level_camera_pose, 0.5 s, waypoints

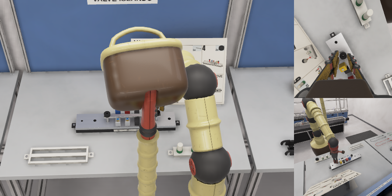R 57 1288 1193, 0 100 0, -42 0 -91, 31. Base. Camera 1386, 1 72 70, 100 -1 0
R514822548500600500458500409031 B500500500

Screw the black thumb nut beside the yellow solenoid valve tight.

R514817548500600500535500406031
